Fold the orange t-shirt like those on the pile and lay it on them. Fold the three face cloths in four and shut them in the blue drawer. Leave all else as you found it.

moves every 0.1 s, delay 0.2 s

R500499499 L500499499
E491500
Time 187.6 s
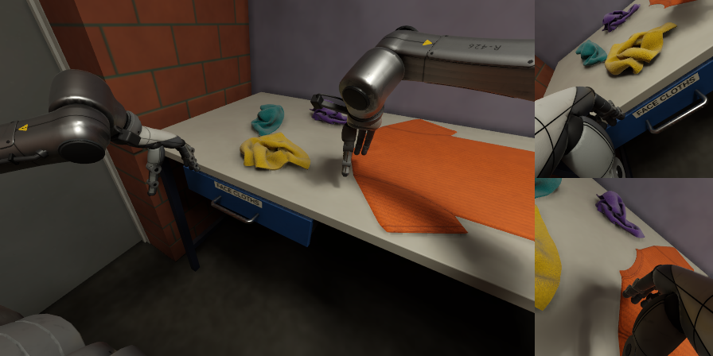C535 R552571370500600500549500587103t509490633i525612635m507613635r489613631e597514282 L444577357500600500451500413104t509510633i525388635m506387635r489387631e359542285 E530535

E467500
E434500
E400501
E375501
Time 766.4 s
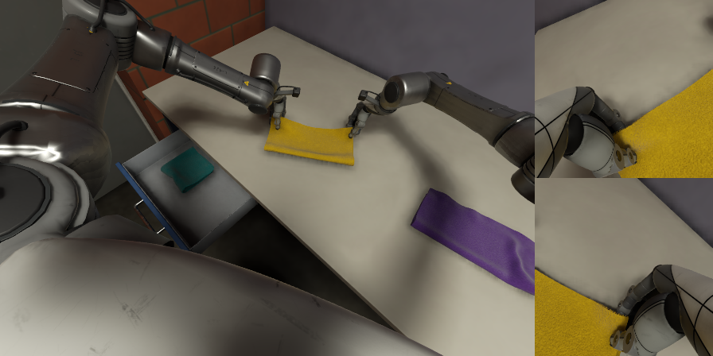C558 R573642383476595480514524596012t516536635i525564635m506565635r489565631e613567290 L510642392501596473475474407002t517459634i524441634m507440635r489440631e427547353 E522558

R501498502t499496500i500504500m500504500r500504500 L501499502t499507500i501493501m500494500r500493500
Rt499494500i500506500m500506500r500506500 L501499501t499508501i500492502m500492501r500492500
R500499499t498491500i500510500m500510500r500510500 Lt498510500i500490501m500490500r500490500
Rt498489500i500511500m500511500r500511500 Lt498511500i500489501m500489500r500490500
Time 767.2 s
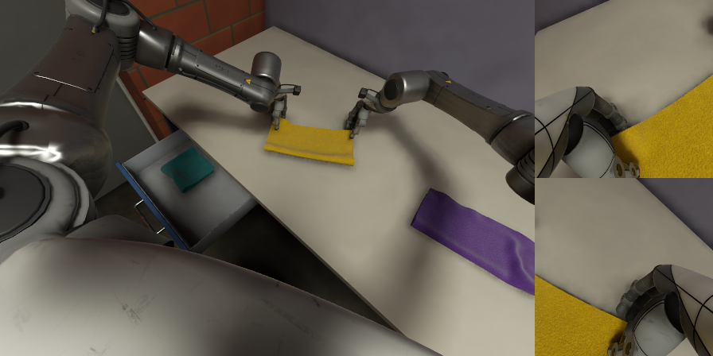C558 R573641384476595480514524596042t514522634i525580635m506580635r489581631e612567290 L510642394501596473475474407040t514477634i525421635m507421635r489421632e428547353 E522558

R500498500 L500499502t500501500i500499500m500499500r500499500
R500497501m500501500 L501498505t500501500r500499500
R500495502 L502498507t500502500i500498500m500498500r500498500e510497502
R501493502t500499500i500501500r500501500 L502498509e510499502
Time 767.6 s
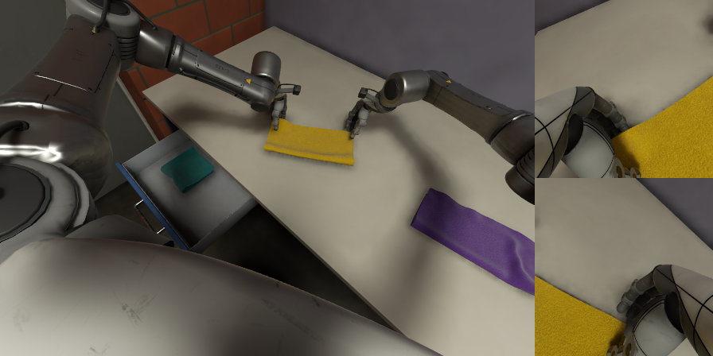C558 R573641385476595480514524596044t514521634i525581635m506581635r489581631e611567291 L510642395501596473475474407044t514479634i525419635m507419635r489418632e428547353 E522558

R501491500501500499500 L502496508501501500500t500502500i500498500m500498500r500498500e509499502
R501489498501501499500 L502494506502502500500r500499500e505501501
R502482496502501499500 L502487504504504500500e501496500
R503478493503501499500 L501482502505505500500t500499500i500501500m499501500r500501500
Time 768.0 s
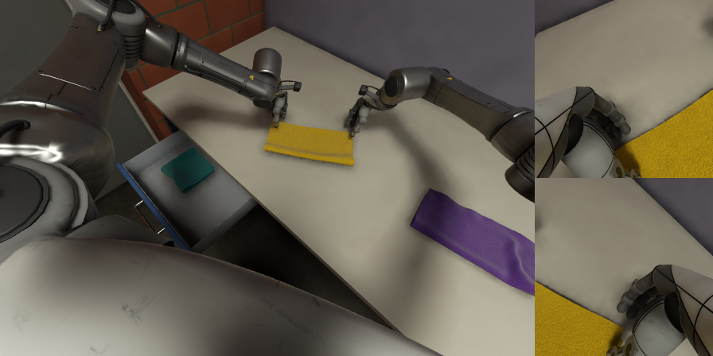C558 R574639386476595481515523596045t514520634i525582635m506582635r489582631e612565291 L511641399500597474474475407048t513481634i525417635m507417636r489416631e430546353 E522558

R504477492503502498500 L501479501506507499500i500501500
R506478490502503498500 L499481500505509499500t500498500m500502500r500502500
R510480486502504498500 L497485498504512499500t500497500i500501500
R513482481503505498500 L495487496504515499500t500492499i500504499m500502499r500503500
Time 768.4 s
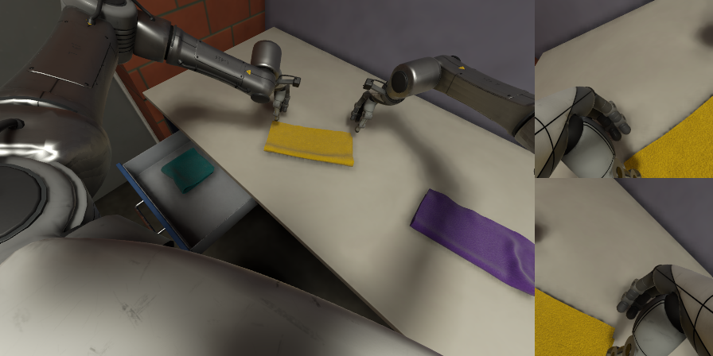C558 R576630383478597486519519596045t514520634i525582635m506582635r489582631e618559288 L511634400499598482464483408046t514480634i525418635m506418636r489417632e427543353 E522558

R517484476503505498500 L493489492504517499500t500498500i500503500m500502500
R521484471502504499500 L491489490504517499500t500496500m500502500r500503500
R523485467502504499500 L490490489504517499500t500502501i500499501
R525486465503505498500 L490492489503517499500t500499500i500503500m500503500r500503500e487490495
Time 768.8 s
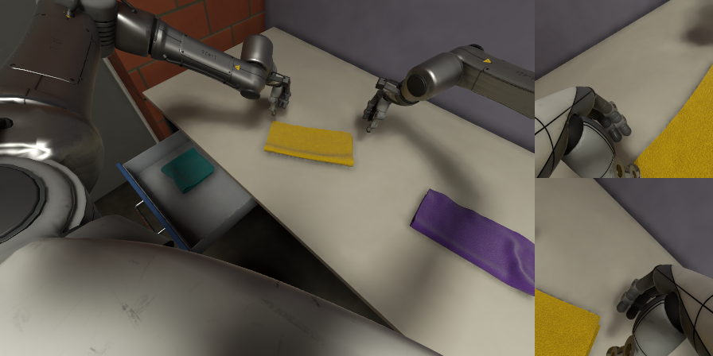C558 R583623374480598492526513596045t514520634i525582635m506582635r489582631e629552279 L509629398497599489443489419039t514476634i525421635m507420635r489420632e420539351 E522558

R526487464502505498500 L490494489503516499500t500497500m500502500r500502500e491490496
R526487464502505499500 L491495490503516499500t500499500i500501500m500501500
R524486465502505499500 L493496491503517498500t500499500i500502500m500503500r500502500
R523486466501505498500 L494498493502517498500t500496499i500503499m500502499r500503500
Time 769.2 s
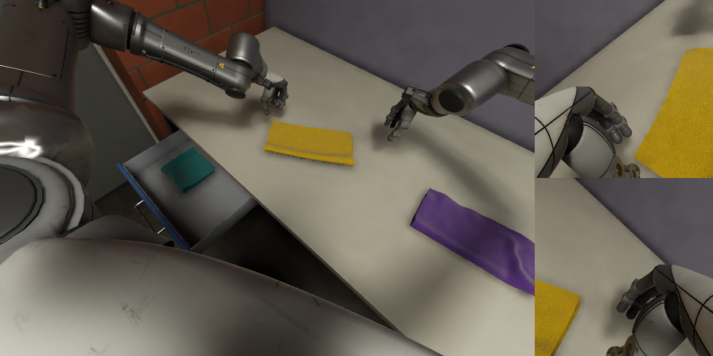C558 R594617360482598498534508594045t514520634i525582635m506582635r489582631e640545264 L504626395496600495424494435035t515474634i525423635m507422635r489423631e414535348 E522558

R523486466500506498500 L496499493501517498500t500499500i500501500m500501500r500502500
R524487466500506498500 L497500493500517498500t500498500i500503500m500503500r500503500
R524487466500505498500 L497501493500517498500t500498500i500501500m500501500r500502500
R524487465500505498500 L497501494501517498500t500491498i500505499m500503499r500503500e519480504
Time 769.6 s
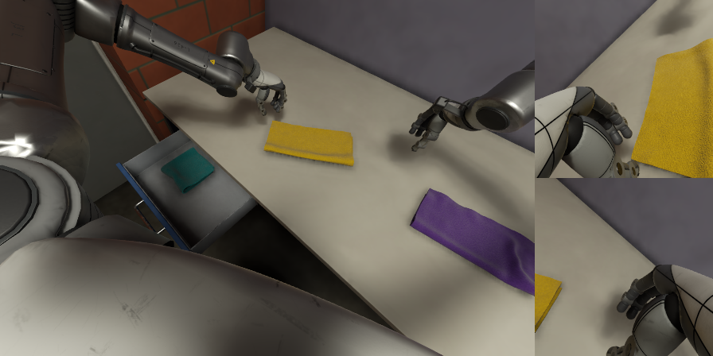C558 R604611346485599502542504591045t514520634i525582635m506582635r489582631e647539249 L503626392498600498410498457031t515472634i525425635m507425635r489426631e413530348 E522558

R524487464501506498500 L498502494501517499500t500499500i500501500m500502500e515490504
R524487464501506498500 L500503493501517499500t500499501i500503501m500504501r500502500e503510503
R525486464500506498500 L501504491500517498500e494525502
R524487465500505498500 L500505492500517498500t500498500i500501500m500501500r500502500
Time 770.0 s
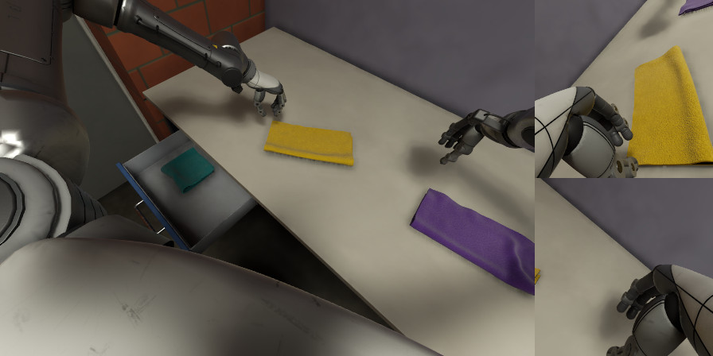C558 R614606331488599505549501587045t514520634i525582635m506582635r489582631e651533233 L502627390501600500402501481024t515469634i525428635m506428635r489429631e416526349 E522558

R519489471500504498500 L500504494500514498500t501489497i500506498m500503498
R514493479500503498500 L500504496500510499500t500499500i500502500m500501500
R507496488500502499500 Lt500495499i500504500m500503500
R502499496 L500500499500502500500t500492498i499505499m500503500
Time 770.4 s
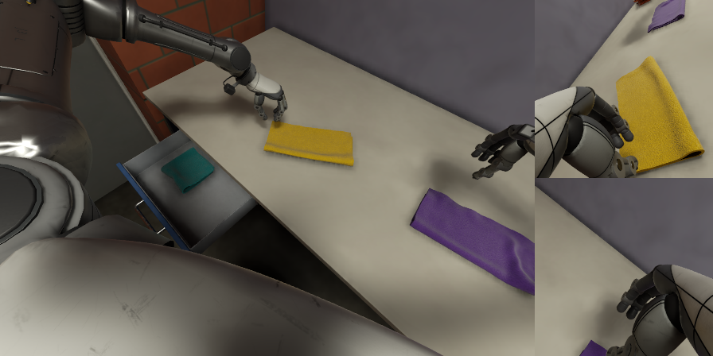C558 R623602319492599507555499584045t514520634i525582635m506582635r489582631e652528219 L503630388504600500400504501014t517462633i525433635m506431634r489431631e413536349 E522558

Lt499504501i500499500m500500501
Lm500498501
Lm500498500
hold
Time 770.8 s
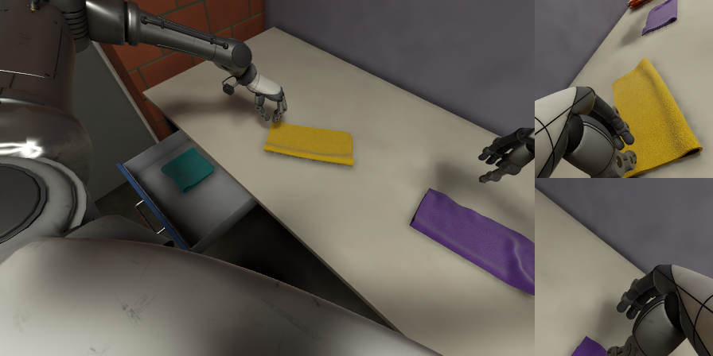C558 R624602318492599507556499583045t514520634i525582635m506582635r489582631e652527218 L503630388504600500400504503018t516466634i525432635m506432636r489431631e413537348 E522558

hold
R498498499
hold
R499499500
hold
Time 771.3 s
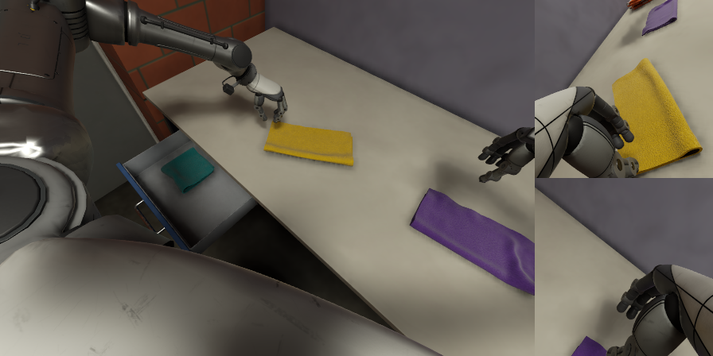C558 R623601318492599507555499583045t514520634i525582635m506582635r489582631e652527218 L503630388504600500400504503020t516468634i525432635m506431635r489431631e413537349 E522558

hold
L503504497500502500500
L506510494500505500500
L509515491500508500500
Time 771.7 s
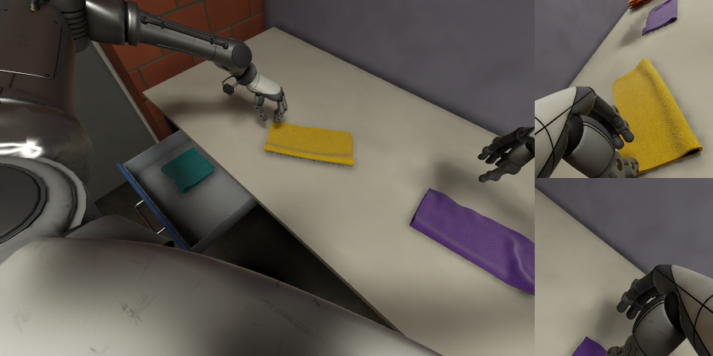C558 R623602318492599507555499583045t514520634i525582635m506582635r489582631e652527218 L503630388504600500400504504020t516468634i525432635m506431635r489431631e413537349 E522558

L510518491500510500500
L509518492500510500500
L506516494501510501500
L503513496501507501500
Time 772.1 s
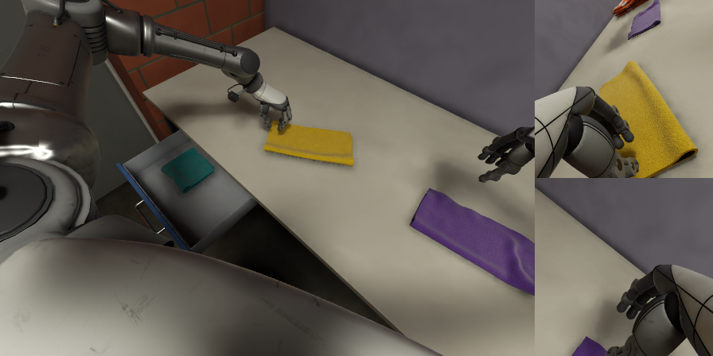C558 R623602318492599507556499583045t514520634i525582635m506582635r489582631e652527218 L508639384503600499402503519020t516468634i525432635m506431635r489431631e417545350 E522558

L501511498e508510502
L499510499e505508501
L499508500e505507501
R499499499 L499506499e504506501
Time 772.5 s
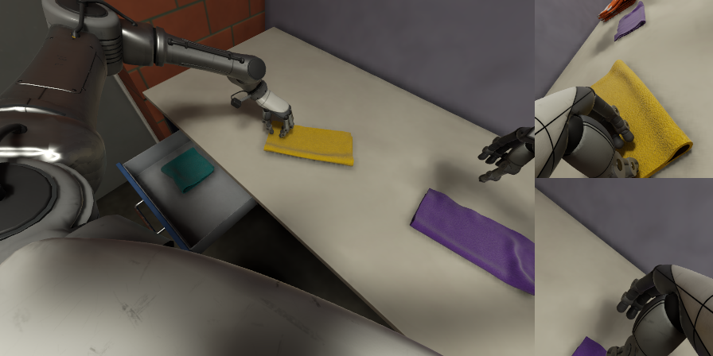C558 R623601318492599507556499583045t514520634i525582635m506582635r489582631e652527218 L508643384502600500403502524020t516468634i525432635m506431635r489431631e420549351 E522558

L499503499e504504501
hold
L498500499
L491500500500499500500
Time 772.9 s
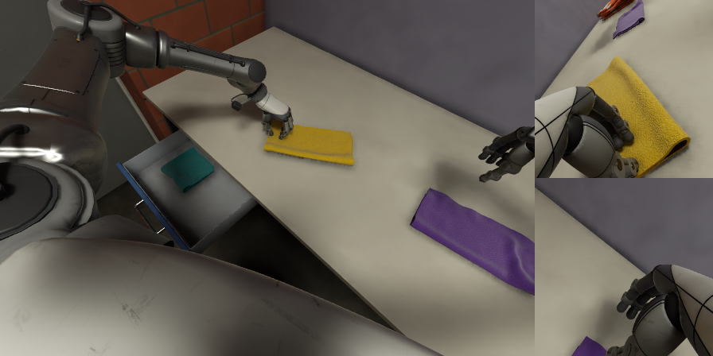C558 R623602318492599507556499583045t514520634i525582635m506582635r489582631e652527218 L508645384502600500403502524020t516468634i525432635m506431635r489431631e421550351 E522558

L484500501500497500500m500500501
L480500500500496499500
L478500499500496499500i500499500
L479500499500495500500
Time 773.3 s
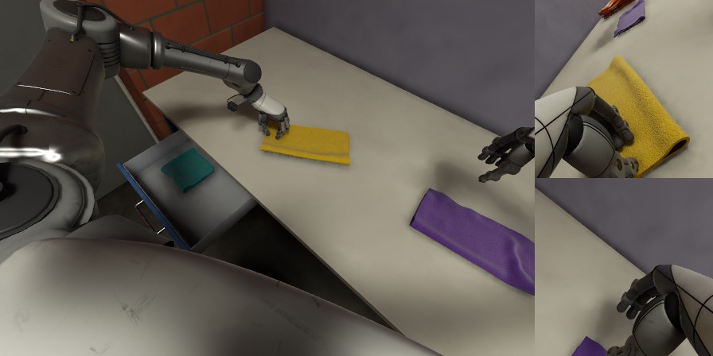C558 R623602318492599507555499583045t514520634i525582635m506582635r489582631e652527218 L503645384503600500402503520020t516467634i525432635m507431636r489431631e416550350 E522558

L480501498500495500500
L481500497500495500500e488494495
L481500496499494500500m500501499e490491496
L481500495500494500500i500500501e489494495
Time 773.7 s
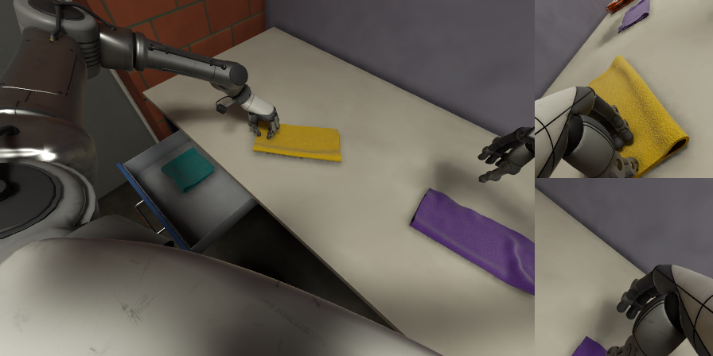C558 R623602318492599507555499583045t514520634i525582635m506582635r489582631e652527218 L495646384503600500401503513020t516467634i525431635m507431636r489431631e409548347 E522558

L482501494500494500500e488493495
L483500493500493500500i500501500e489492495
L484500491500492501500
L484501490500492501500
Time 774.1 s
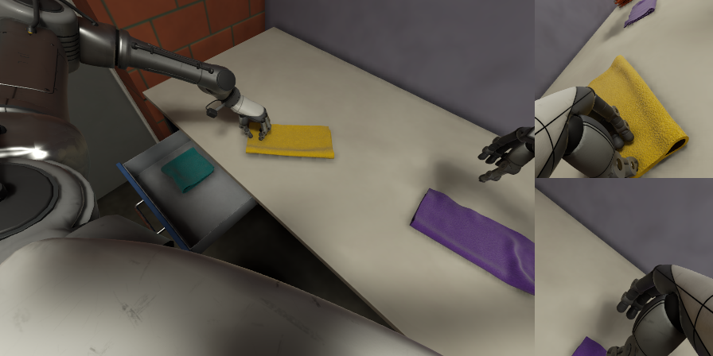C558 R624601318492599507556499583045t514520634i525582635m506582635r489582631e652527218 L488645382503600500400503504019t516467634i525431636m507431635r489431631e404543345 E522558

L485500489500491500500t500502500
L486500488500491500500
L487501486499492500500e511472503
L489501485499492499500t500502501i501500500e533460511
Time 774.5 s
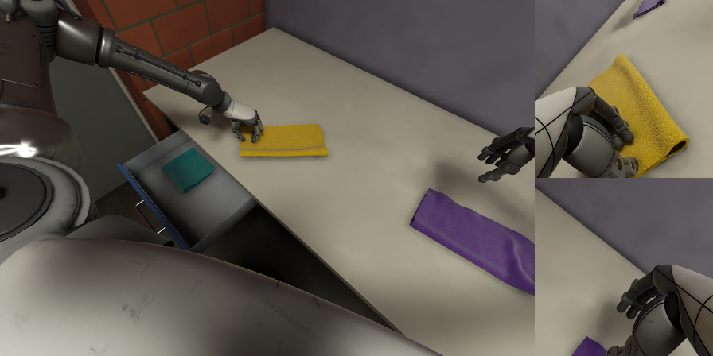C558 R624602318492599507556499583045t514520634i525582635m506582635r489582631e652527218 L481646377503600500401503489019t516467634i525432635m507432635r489431631e402535343 E522558

L487500487500492500500e541458512
L485500488500492501500e534468508
L485500487500491501500i500499500e524479504
L485500486500490501500m500499500e515486502
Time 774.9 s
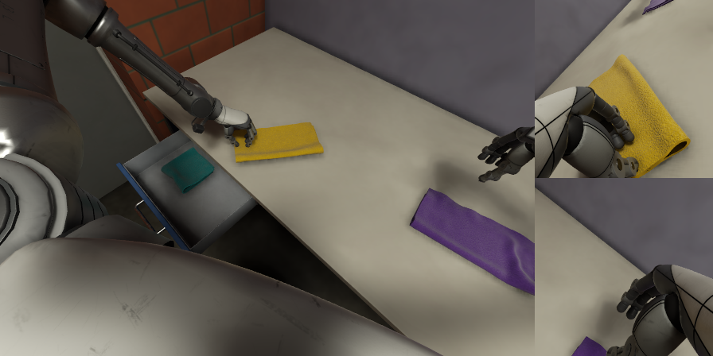C558 R623602318492599507556499583045t514520634i525582635m506582635r489582631e652527218 L476645373504600500402504479019t516467634i525432635m507432635r489431631e414519346 E522558

L486501485500491501500e506493500
L488501484500491501500e500496499
L490500484500491501500m500500501e497498498
L491500483499490501500e498499499
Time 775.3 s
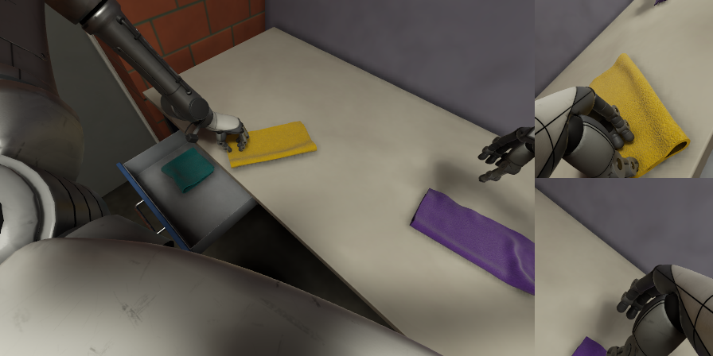C558 R624601318492599507555499583045t514520634i525582635m506582635r489582631e652527218 L471645367503600502406504466020t516467634i525431635m507431635r489431631e417514346 E522558

L493501482499489500500i499500500e497500499
L495501486500492500500e498501500
Lt500503500e501502501
hold
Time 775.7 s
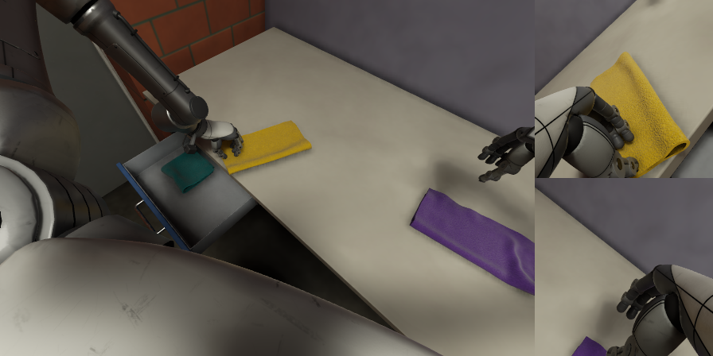C558 R624601318492599507556499583045t514520634i525582635m506582635r489582631e652527218 L468645361503600502412503452020t516467634i524431635m507431636r489431631e415514345 E522558

hold
L499500498499499500500
L498500492498497499500i501500501
L498500487497494497500
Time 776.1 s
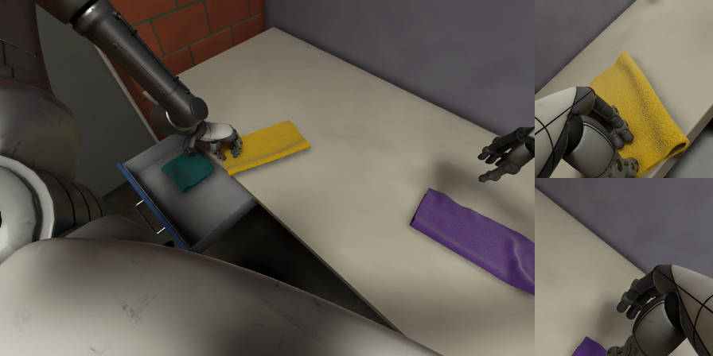C558 R624602318492599507556499583045t514520634i525582635m506582635r489582631e652527218 L468645360502600501413503452020t516468634i524431635m507431636r489431631e415514345 E522558

L497500484497491497500
L497501484497490496500i500499500
L498501483498490496500t500501501m499500500
L498501483499489496500
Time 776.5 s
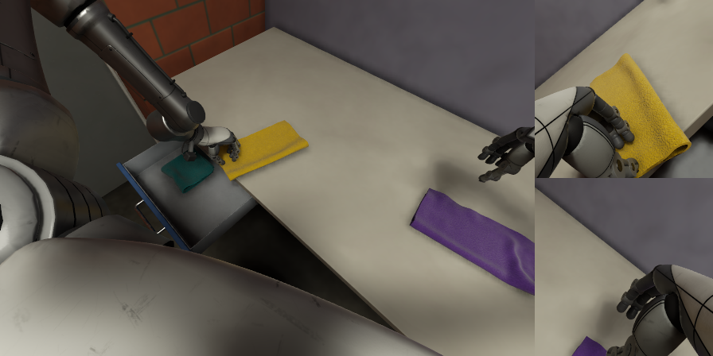C558 R624601318492599507556499583045t514520634i525582635m506582635r489582631e652527218 L467645355507600498419504442021t515468634i525432636m507431636r489431631e412515344 E522558

L498501483500489496500m500501499
L498501484501490497500t500501500i500498499m500499499r500499500
L498501488501494498500t500502499i500496499m500497499r500497500
L498500493t500499500i500498500m500499500r500499500
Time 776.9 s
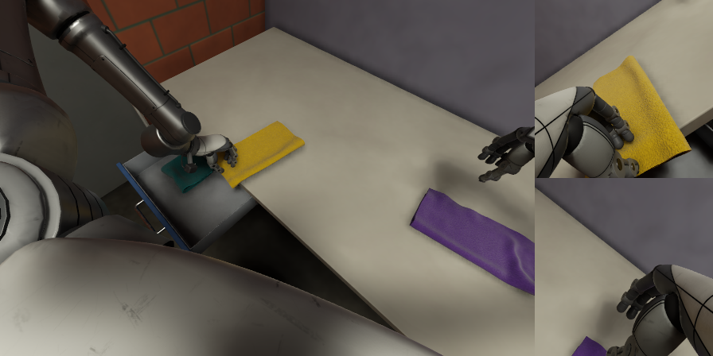C558 R624601318492599507555499583045t514520634i525582635m506582635r489582631e652527218 L467646348512599500429508430022t515469635i525431636m506431635r489431631e408519344 E522558

L497500496t500502499i500495500m500496500r500496500
L497501496t500502500i500496500
L497501496t499506500i500494500m501493500r500494500
L497500496501499499500t500502500i500499500m501496500r500498500
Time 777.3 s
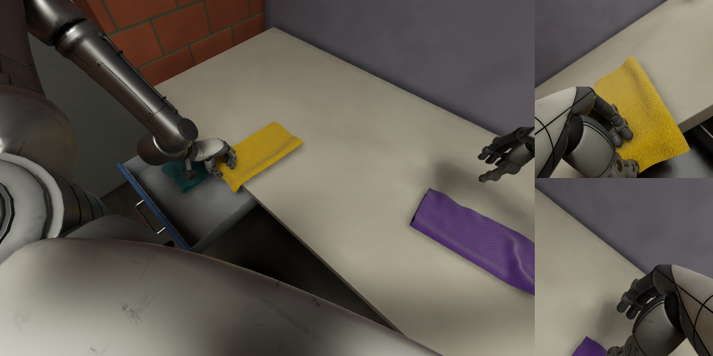C558 R624602318492599507556499583045t514520634i525582635m506582635r489582631e652527218 L466646346513599500430509429030t515471634i525426635m506426635r489426631e407520343 E522558

L497501496503499498500t499504500i500496501m501494501r500495500e488509496
L497502496504500496500i500498501r500497500
L496503496505500494500t499505500i500495500m500493501r500494500e475519489
L496504496507499492500t500502500i500499500m500497501r500498500e469526485
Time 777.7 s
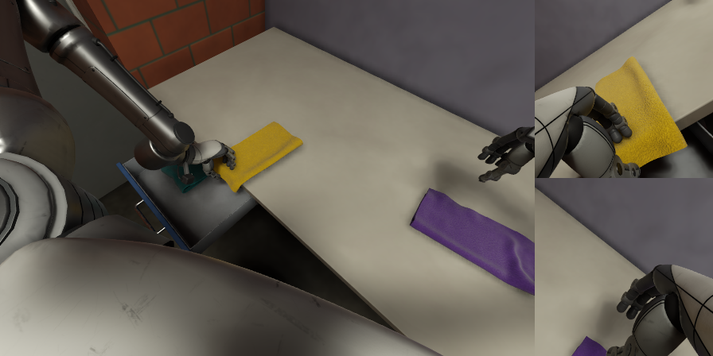C558 R624601318492599507555499583045t514520634i525582635m506582635r489582631e652527218 L465646345516599504431514429038t514475634i525422636m507420635r489421631e402523341 E522558

L496505495509499492500t499504500i500496500m500495501r500495500e467531482
L496506496511499491500t499506500i500493500m500492500r500493499e470534482
L497506497513499491500t499507500i500491499m500491500r500491499e475534484
L498506498514499490500i500492499r500496500e481536486
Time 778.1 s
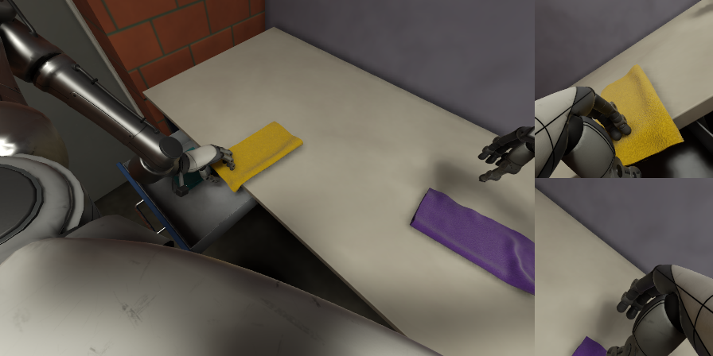C558 R624601318492599507555499583045t514520634i525582635m506582635r489582631e652528218 L464648344528594519435533431051t513481634i525415636m507413635r489414631e389535334 E522558

Re500503502 L499507499514499490500m499496500r500500501e488535490
L500506499514499490500i500501500m499499500r500502501
L501505499514499490500i500504501m499501500r500502500
L500506499514500490500m500504500
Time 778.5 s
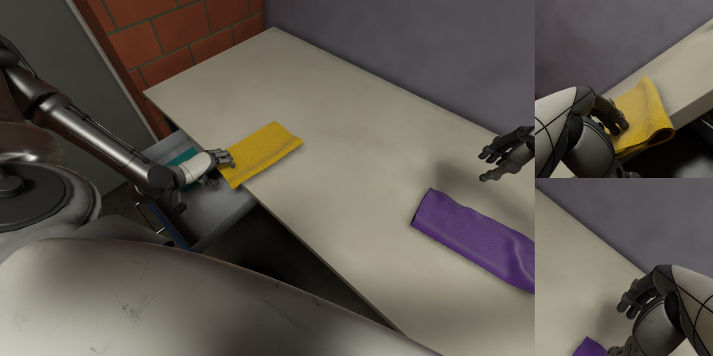C558 R624601318492599507555499583045t514520634i525582635m506582635r489582631e652528218 L464650345538586535441552438060t513485634i525410635m506408635r489412632e383548329 E522558

L500504498509500494500i500502500m500505500
hold
L501499499501500499500i500502500
Lm501502500
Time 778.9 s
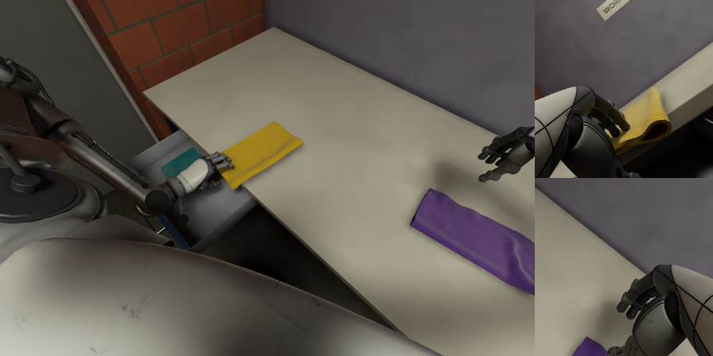C558 R624601318492599507556499583045t514520634i525582635m506582635r489582631e652528218 L465651345545577546446564445056t513485634i525413635m506412635r489413631e382557328 E522558

Li500501500
Lt500499500i500502500m500502500r500501500
L500499500t500500499i500501500m500501500r500504500
L501498501t500495500i500503500m500502500r500506500
L502497502t500499500i500501500r500501500
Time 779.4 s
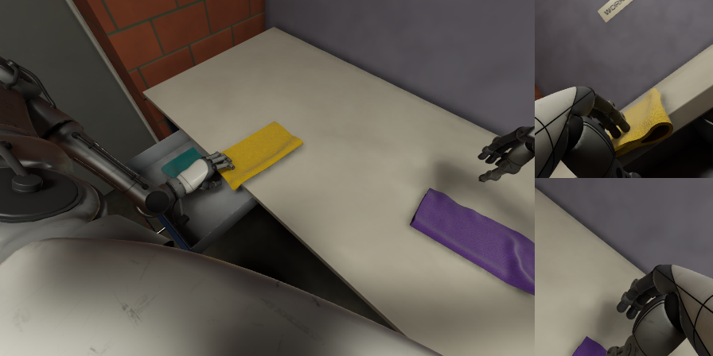C558 R624601318492599507556499583045t514520634i525582635m506582635r489582631e652528218 L465651345546576546446565446054t513484634i525414635m507413635r489414631e382557328 E522558

L502497502t501496500i500504500m500504500r500502500
L502497501t501496500i500505500m500505500r500504500
L502497501t501495500i500505500m500506500r500505500
L502497501i500505500m500505500r500505500
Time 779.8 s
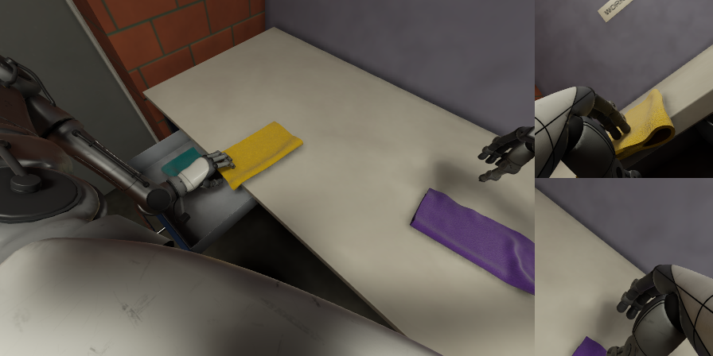C558 R624601318492599507556499583045t514520634i525582635m506582635r489582631e652528218 L466650346545576546446565446044t514479634i525419636m507418635r489419631e382556329 E522558

L502497501t501496500i500505500m500505500r500505500
L502497501i500505500m500505500r500505500
L501497501499500501500t501496500i500505500m500505500r500505500
L501497501496500504500t501496500i500505500m500505500r500504500
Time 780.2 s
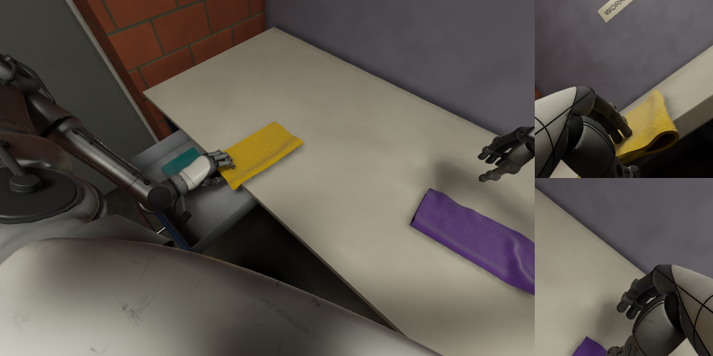C558 R624601318492599507555499583045t514520634i525582635m506582635r489582631e652528218 L467649347546576546446565446035t514476634i525425636m507424636r489425631e383555329 E522558

L501496500493500507500i500505500m500505500r500504500
L501495501491500509500t501496500i500504500m500505500
L501495501490500510500i500504500m500505500r500503500
L501495501490501511500t501496500i500504499r500503500
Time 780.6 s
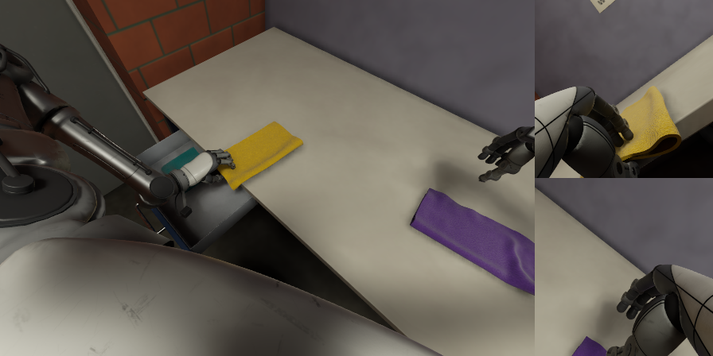C558 R624601318492599507556499583045t514520634i525582635m506582635r489582631e652528218 L467648348537585537440552439025t515471634i525430636m507429636r489430631e383549330 E522558

L501494501490502510500t501496500i500504499m500505499r500504500
L501494501492502508500t501496500i500504500
L500495500495502505500t501496500i500504500m500505499r500503500
L500496500496503504500t501496500i500504500m500504500r500503500
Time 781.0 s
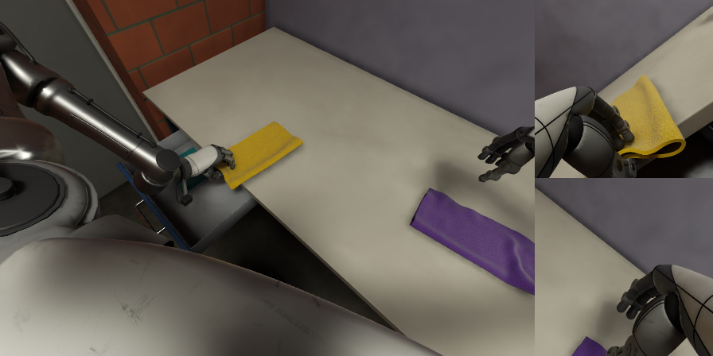C558 R624601318492599507556499583045t514520634i525582635m506582635r489582631e652528218 L467646348527593526433538435017t516467634i525434635m507433635r489434631e386539332 E522558

L500496501496503503500i500505500m500505500r500504500
L500496501498501502500t501496500i500505500m500505500r500505500
L500496501i500505500m500506500r500505500
L500497500t501496501i500506500m500506500r500505500
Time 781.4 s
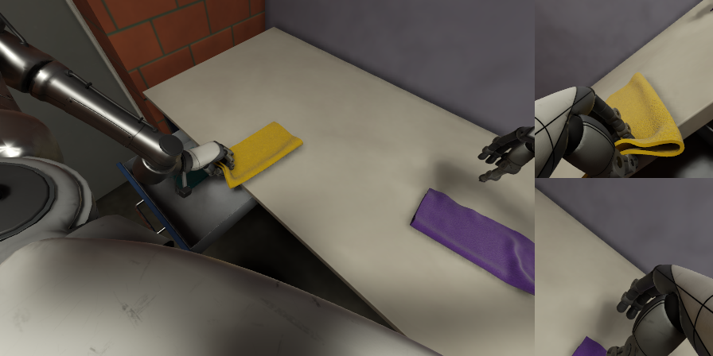C558 R624601318492599507556499583045t514520634i525582635m506582635r489582631e652528218 L467645348523595521430531436008t516463634i525439636m507439636r489438631e387534332 E522558

Lt501496500i500506499m500506499r500505500
L500499499t501494500i499507499m500507499r500505500
Lt501494498i499504498m499503498r500506500
Lt502485495i498508497m499506497
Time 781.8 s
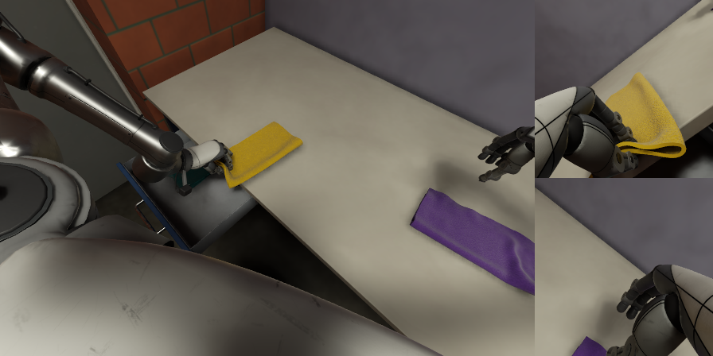C558 R624601318492599507555499583045t514520634i525582635m506582635r489582631e652528218 L467644348523595521430531436004t516463636i526443636m507443637r489445632e387534332 E522558

Lt503475492i497513495m499508496
Lt504471490i497513495m499509496
Lt503471490
Lt503472490m500509496
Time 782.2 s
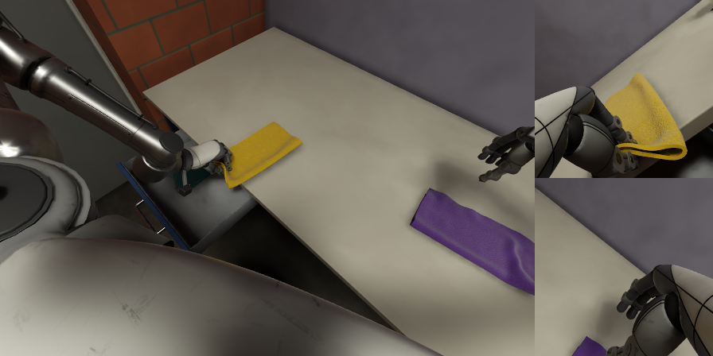C558 R624601318492599507556499583045t514520634i525582635m506582635r489582631e652528218 L467644348523595521430531436001t516462636i526446636m506444636r489449632e387534332 E522558

Lt503472490
Lt503472490
L500497500498501500500t503472489i496514494m499510495
L501494500496501500500t503472489
L501492502493501500500t503472489i495514494
